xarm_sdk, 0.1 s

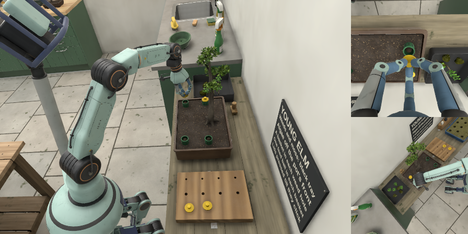R 548 188 173, 14 -8 -99, 87 48 8, 8, tips 0 -14 146, 11 5 145, -9 5 145. Base. Camera 118 -694 911, 28 68 -68, 87 -47 -12
arm.set_servo_cartesian([547.9, 188.1, 172.7, 175.3, 7.7, 118.3])
arm.set_gripper_position(48)
arm.move_thumb(0.0, -13.5, 146.3)
arm.move_index(10.8, 5.3, 145.3)
arm.move_middle(-9.2, 4.7, 145.2)
base.move(0.0, 0.0, 0.0)

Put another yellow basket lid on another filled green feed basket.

arm.set_servo_cartesian([547.9, 188.1, 165.7, 175.2, 7.6, 118.2])
arm.set_gripper_position(0)
arm.move_thumb(0.0, -1.9, 140.1)
arm.move_index(2.2, -3.2, 139.2)
arm.move_middle(0.0, -3.9, 138.9)
base.move(0.0, 0.2, 0.0)
